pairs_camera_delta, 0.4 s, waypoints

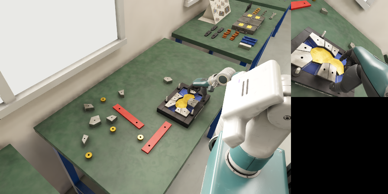R 276 -6 1132, -8 70 71, -75 -51 42, 46, tips 15 5 124, 15 89 125, 6 43 74, -10 40 66, -22 39 59. Base. Camera 1696, 2 -72 -69

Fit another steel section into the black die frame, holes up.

position x=-10 y=-5 z=-8 rotation rx=-0.1 ry=+1.2 rz=+1.2 grip=-4 thumb thumb_x=+0 thumb_y=+4 thumb_z=+0 index index_x=+0 index_y=-3 index_z=+0 middle middle_x=+0 middle_y=+0 middle_z=+0 ring ring_x=+0 ring_y=+0 ring_z=+0 little little_x=+0 little_y=+0 little_z=+0 | base forward=+0 left=+0 turn_left=+0.0
